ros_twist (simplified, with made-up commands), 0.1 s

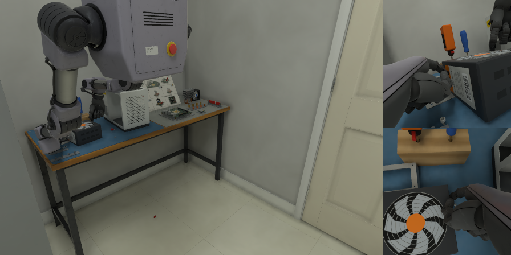R 610 -122 852, -35 55 -76, 65 -44 -62, 0, tips 33 78 95, 27 114 120, 5 40 64, -11 38 58, -27 36 55. L 614 39 779, 36 -58 -73, -83 15 -53, 0, tips 33 -78 95, 27 -111 121, 5 -40 64, -11 -38 59, -27 -36 54. Base. Camera -634 559 1353, 56 -74 -38, -80 -60 1

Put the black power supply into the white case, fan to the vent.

right_twist: {linear: {x: -0.003, y: 0.017, z: 0.000}, angular: {x: 0.00, y: 0.00, z: 0.00}}
right_gripper: {position: 0.000}
right_thumb: {thumb_x: 0.000, thumb_y: 0.000, thumb_z: 0.000}
right_index: {index_x: 0.001, index_y: -0.011, index_z: 0.005}
right_middle: {middle_x: 0.000, middle_y: 0.000, middle_z: 0.000}
right_ring: {ring_x: 0.000, ring_y: 0.000, ring_z: 0.000}
right_little: {little_x: 0.000, little_y: 0.000, little_z: 0.000}
left_twist: {linear: {x: 0.003, y: -0.013, z: -0.001}, angular: {x: 0.00, y: 0.00, z: 0.00}}
left_gripper: {position: 0.000}
left_thumb: {thumb_x: 0.000, thumb_y: 0.000, thumb_z: 0.000}
left_index: {index_x: 0.000, index_y: 0.000, index_z: 0.000}
left_middle: {middle_x: 0.000, middle_y: 0.000, middle_z: 0.000}
left_ring: {ring_x: 0.000, ring_y: 0.000, ring_z: 0.000}
left_little: {little_x: 0.000, little_y: 0.000, little_z: 0.000}
cmd_vel: {linear: {x: 0.000, y: 0.000}, angular: {z: 0.00}}
